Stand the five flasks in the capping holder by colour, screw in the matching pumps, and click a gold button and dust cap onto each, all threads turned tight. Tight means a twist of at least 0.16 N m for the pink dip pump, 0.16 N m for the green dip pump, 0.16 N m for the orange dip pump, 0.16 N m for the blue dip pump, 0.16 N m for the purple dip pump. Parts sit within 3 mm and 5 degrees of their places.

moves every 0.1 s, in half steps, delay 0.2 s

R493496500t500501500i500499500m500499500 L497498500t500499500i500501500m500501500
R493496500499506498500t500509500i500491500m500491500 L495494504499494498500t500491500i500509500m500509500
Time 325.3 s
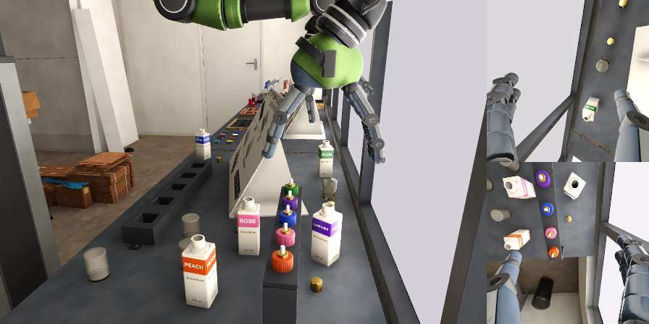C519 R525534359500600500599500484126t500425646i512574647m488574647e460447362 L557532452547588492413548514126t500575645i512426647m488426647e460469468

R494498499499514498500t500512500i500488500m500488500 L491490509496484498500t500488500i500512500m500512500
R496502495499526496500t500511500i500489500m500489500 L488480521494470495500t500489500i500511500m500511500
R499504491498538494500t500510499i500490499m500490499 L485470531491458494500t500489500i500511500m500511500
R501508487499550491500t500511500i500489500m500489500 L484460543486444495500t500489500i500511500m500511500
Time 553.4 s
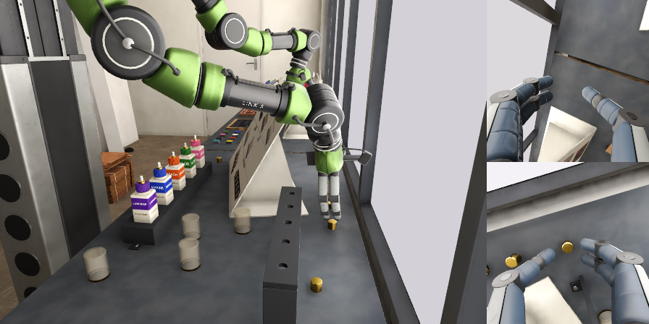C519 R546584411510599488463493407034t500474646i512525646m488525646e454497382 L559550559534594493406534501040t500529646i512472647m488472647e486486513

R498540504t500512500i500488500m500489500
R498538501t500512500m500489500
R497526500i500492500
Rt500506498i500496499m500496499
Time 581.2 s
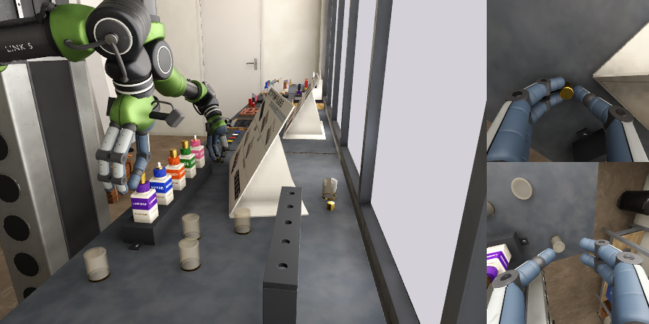C519 R449550373483595473483470406034t500474645i512525647m488525646e369491375 L475591533504600495563493422008t500513644i512488646m488488646e437504473

L498488497i500513495
L496464491500498500500
L491434474499494498500
L483408453499490498500
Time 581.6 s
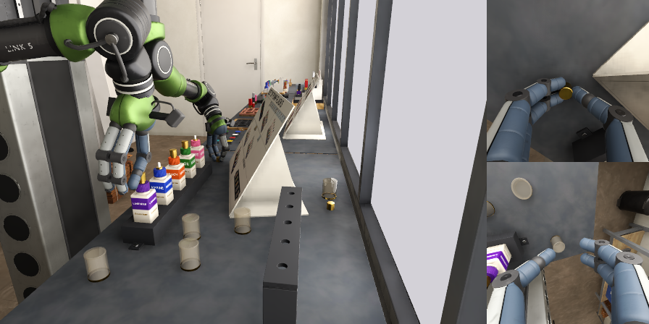C519 R449550373482595472483470406034t500474645i512525647m488525646e369491375 L475589532505600495563493423007t500513644i512488646m488488646e436504472

L475388432499486498500
L471376419502484499500
L469372409500484500500
L464374403500484500500
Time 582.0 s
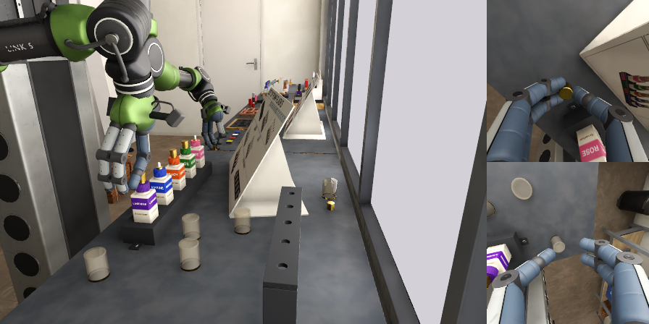C519 R449550373482595472483469406034t500474645i512525647m488525646e369491375 L472572523506600495568493427007t500513644i512488646m488488646e432501458

L458394394497486500500
L452424389497490500500
L456464398496494498500
L465498421496496498500
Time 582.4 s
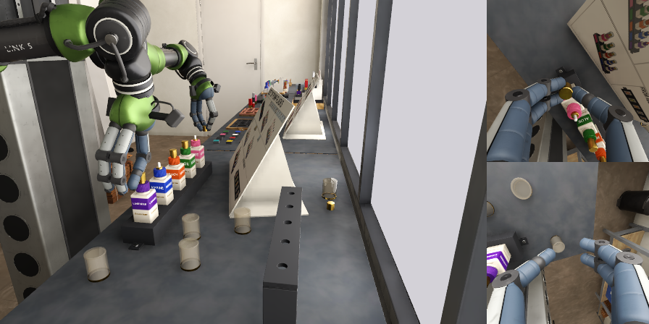C519 R449550372483595472483470406034t500474645i512525647m488525646e369491375 L464553504507600496574492433007t500513644i512488646m488488646e429493437

L479514451
L490514475
hold
L499502498498500501500
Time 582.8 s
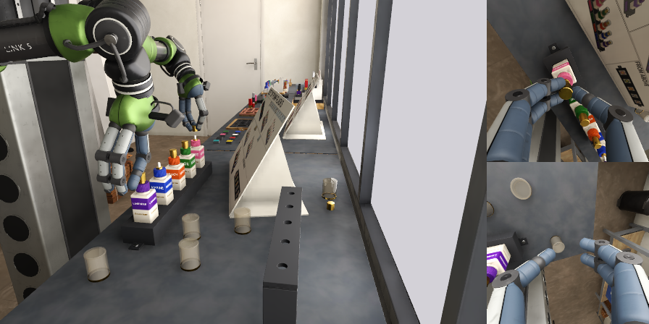C519 R449550372483595473483470406034t500474645i512525647m488525646e369491375 L461554496508600495575491434007t500513644i512488646m488488646e432487426

hold
hold
L500510503498500501500
L502520503
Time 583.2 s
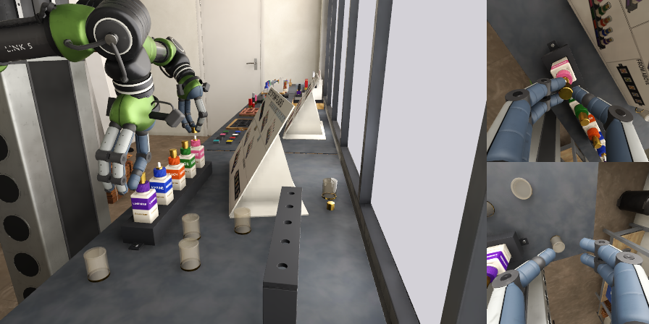C519 R449550372483595473483470406034t500474645i512525647m488525646e369491375 L460554495507600494575491435007t500513644i512488646m488488646e432486426

L502526503
L501524502
L498522501
L498518501
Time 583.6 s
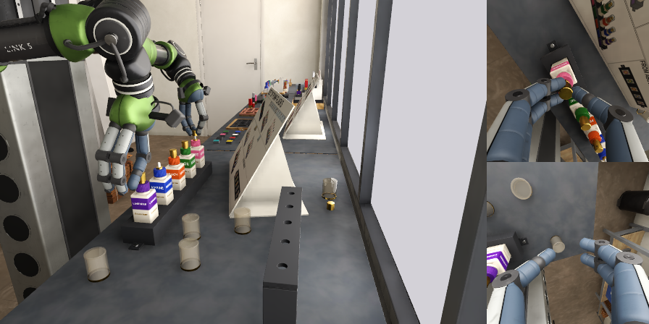C519 R449550372483595473483470406034t500474645i512525647m488525646e369491375 L461558496507600493575490435007t500513644i512488646m488488646e431487427

L498518501
L500516500501500502500
hold
hold
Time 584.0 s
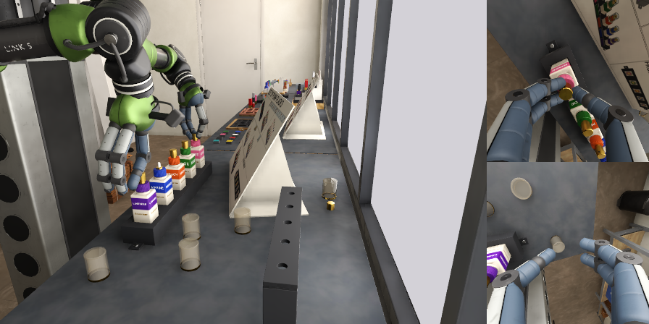C519 R449550372483595473483470406034t500474645i512525647m488525646e369491375 L461560495507600494575491435007t500513644i512489645m488489645e431488428

L500512503
hold
hold
hold
L501504502t500492497i500506498m500506498
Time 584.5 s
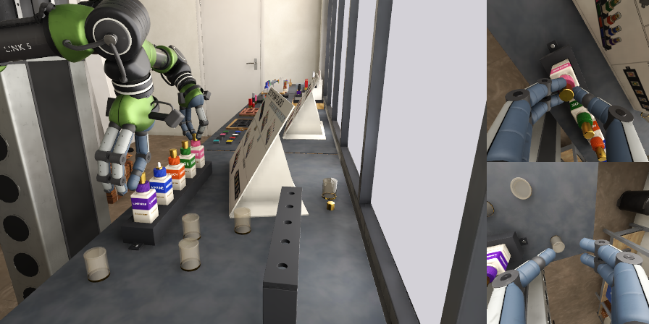C519 R449550372483595473483470406034t500474645i512525647m488525646e369491375 L461560496506600494575492435006t500513644i512490645m488489645e431488428

L501502502t500501500i500501500m500501500
L501502502t500501500i500499500m500499500
L501498502t500502500i500497500m500497500
L505476504498500497500t500502500i500496500m500496500
L513450508496500495500t500508500i500490501m500490501
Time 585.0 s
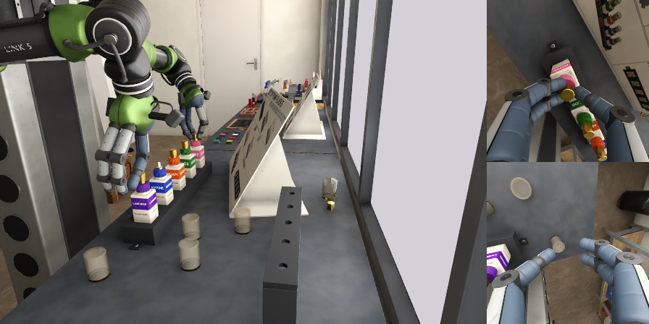C519 R449550372483595473483470406034t500474645i512525647m488525646e369491375 L461560496506600494575491435010t500516644i512488645m488488645e430488428

L532416517497502492500t500511501i500488501m500487501
L553394526497504490500t500508501i500491501m500490501
L579382534496506488500m500495501
L599382537496510488500
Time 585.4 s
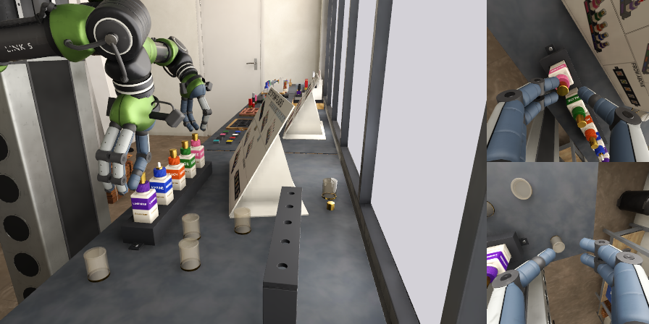C519 R449550372482595473483470406034t500474645i512525647m488525646e369491375 L465549498510599493574488434031t500525645i512477646m488476646e428489430

L615388533498514487500
L628396526499518486500
L637408515499522486500
L646416503501526484500
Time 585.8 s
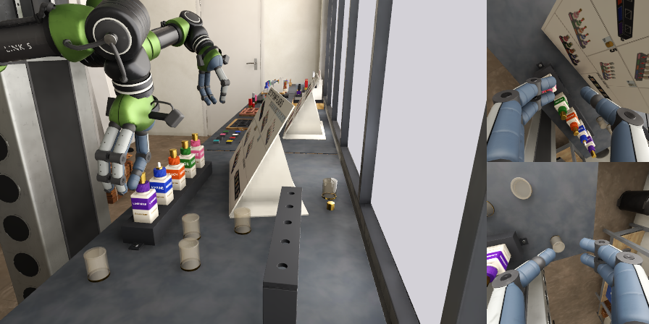C519 R449550372483595473483470406034t500474645i512525647m488525646e369491375 L486528504516598491567482428033t500526645i512476646m488475647e420497448

L652430484502530486500
L653442466505534486500
L651464443509540489500
L644482423510544490500
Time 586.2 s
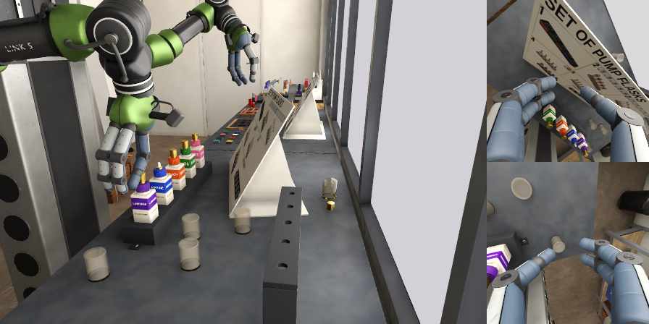C519 R449550373483595473483470406034t500474645i512525647m488525646e369491375 L507517502521597490555480419033t500526645i512476646m488475647e427503471

L631504401511548492500
L617524386513550493500
L599544374514554495500
L586562369515556497500
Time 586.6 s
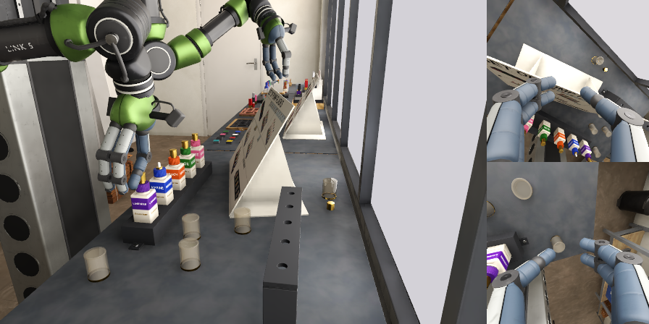C519 R449550373482595472483470406034t500474645i512525647m488525646e369491375 L532518485522597491527485405033t500526645i512476646m488475647e441505482

L567578368516558498500
L556590369516556501500
L544600372517556503500
L535610378515556504500
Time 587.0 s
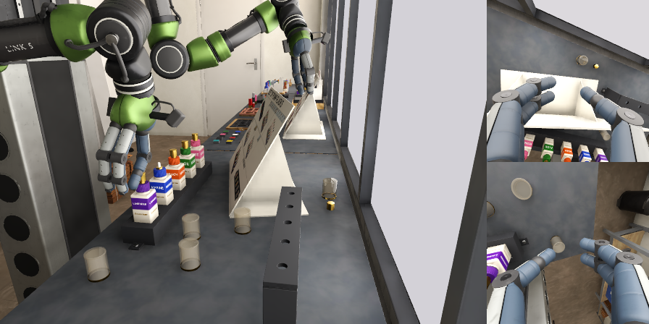C519 R449550372482595472483470406034t500474645i512525647m488525646e369491375 L543528466519598493499493400033t500526645i512476646m488475647e451504482

L528620386516556505500
L521630396516556508500
L515640408514554509500
L510646421513552511500
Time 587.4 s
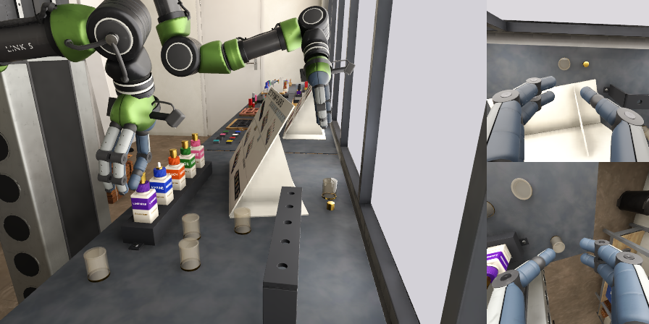C519 R449550372482595472483470406034t500474645i512525647m488525646e369491375 L549548446514599498467502405033t500526645i512476646m488475647e462502478

L507646441513546511500
L502638459511540509500
L498614477509530509500
L496584488506522505500
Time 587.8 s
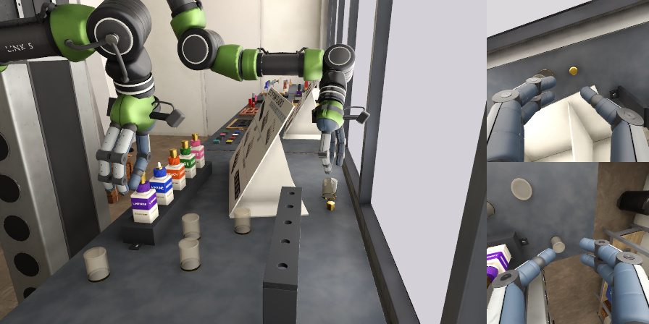C519 R449550372482595473483470406034t500474645i512525647m488525646e369491375 L551575434507600503441507420033t500526645i512476646m488475647e475497471

L496548495502514503500
hold
L498504501500502500500
hold
